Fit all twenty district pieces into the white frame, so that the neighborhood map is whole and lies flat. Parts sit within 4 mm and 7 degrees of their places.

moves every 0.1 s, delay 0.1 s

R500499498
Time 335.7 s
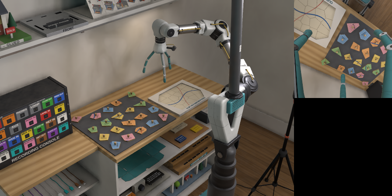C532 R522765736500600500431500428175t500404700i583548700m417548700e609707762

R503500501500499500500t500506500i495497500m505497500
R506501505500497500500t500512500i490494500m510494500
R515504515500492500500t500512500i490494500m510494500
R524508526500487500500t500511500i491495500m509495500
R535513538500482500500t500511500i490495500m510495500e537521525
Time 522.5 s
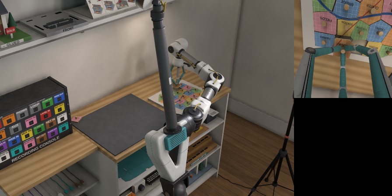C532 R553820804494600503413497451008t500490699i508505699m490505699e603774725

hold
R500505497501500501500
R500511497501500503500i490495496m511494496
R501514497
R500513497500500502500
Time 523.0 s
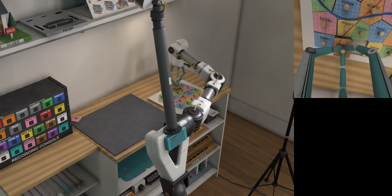C532 R554822804494600504413496452008t500490699i508505699m490505699e605775724

R500509497
hold
R502501497
R503499497
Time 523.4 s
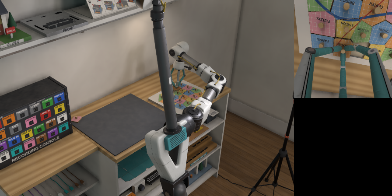C532 R554826804492600504413495452008t500490699i509505699m490506699e606776724

R503499497
hold
R501501498
R500503498
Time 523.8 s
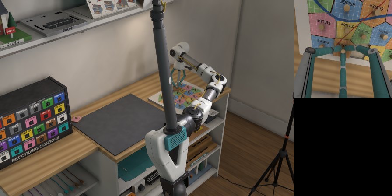C532 R554826803492600504413495452008t500490699i509505699m490506699e607776723

R499503499499500498500
R498502499498500497500
R497500500497500494500e482496508
R497500500497500493500
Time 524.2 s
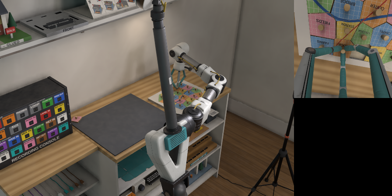C532 R554827803493600503413496452008t500490699i509505699m490506699e606776724

hold
hold
R500498499
hold
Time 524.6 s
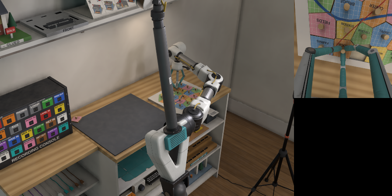C532 R554828804499600500412499452008t500490699i509505699m490506699e602775726

hold
hold
R500499498t500503499i495497498m506497498
R500500498t500501500i500500501m500500501
